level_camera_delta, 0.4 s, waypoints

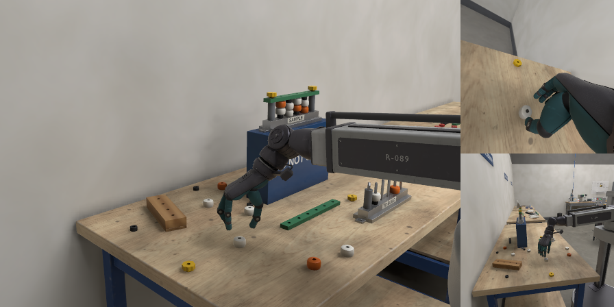R 25 464 1015, 0 100 0, -100 0 -9, 44, tips 15 18 122, 21 77 123, 4 77 123, -12 77 119, -28 79 107. Base. Camera 526, 0 27 96, 100 0 0

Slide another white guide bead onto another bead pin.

R498504499500500501499t500500500i500500500r500500500l500499500 B500499500
